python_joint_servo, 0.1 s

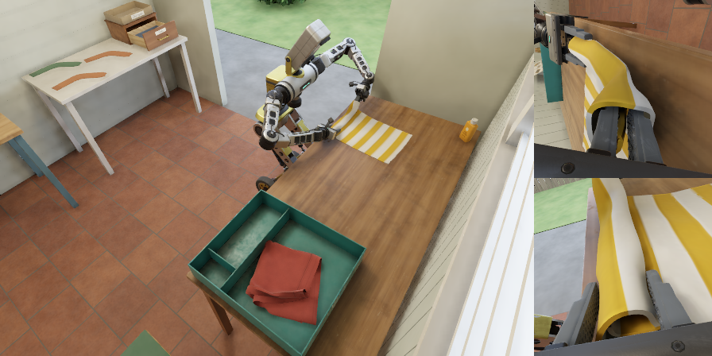R joints 82 62 -105 125 -36 21 -77, 347 -39 23, 6 93 -36, 100 -6 0, 48. L joints 129 80 -146 118 -24 48 172, 354 188 47, 5 -88 -46, 12 47 -88, 11. Torso joints 234. Base. Camera 944 -1368 1180, -44 51 -74, 79 61 -5
right.servo_j([1.429, 1.084, -1.825, 2.184, -0.623, 0.360, -1.341])
right.gripper.move(0.048)
left.servo_j([2.252, 1.402, -2.541, 2.061, -0.420, 0.843, 2.997])
left.gripper.move(0.011)
torso.move(0.234)
base.move(0.000, 0.000, 0.000)

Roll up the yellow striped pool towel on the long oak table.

right.servo_j([1.423, 1.086, -1.819, 2.184, -0.618, 0.362, -1.346])
right.gripper.move(0.040)
